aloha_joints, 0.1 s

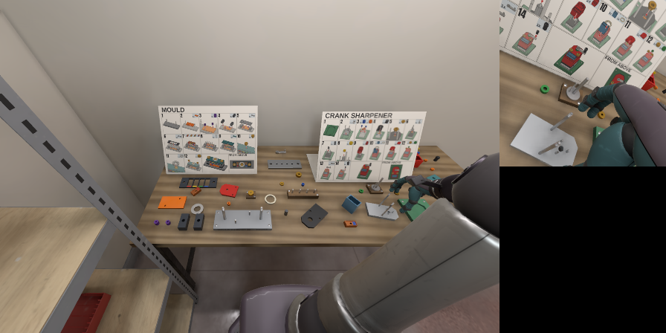R joints 60 23 2 98 43 42 -73, 405 -371 876, 1 7 -100, 97 -23 0, 72, tips 15 3 124, 24 91 125, 6 90 125, -10 40 66, -22 39 59. Torso joints 529. Base. Head 0 45. Camera 23 152 1417, 71 0 -71, 0 -100 0
[1.045, 0.409, 0.029, 1.712, 0.754, 0.729, -1.269, 0.75, 0.015, 0.003, 0.124, 0.024, 0.091, 0.125, 0.006, 0.090, 0.125, -0.010, 0.040, 0.066, -0.022, 0.039, 0.059, 0.529, 0.000, 0.000, 0.000, 0.001, 0.782]

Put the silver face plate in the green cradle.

[1.071, 0.476, 0.066, 1.753, 0.820, 0.641, -1.370, 0.75, 0.015, 0.003, 0.124, 0.024, 0.090, 0.125, 0.006, 0.091, 0.125, -0.010, 0.041, 0.065, -0.021, 0.039, 0.059, 0.529, 0.000, 0.000, 0.000, 0.001, 0.782]
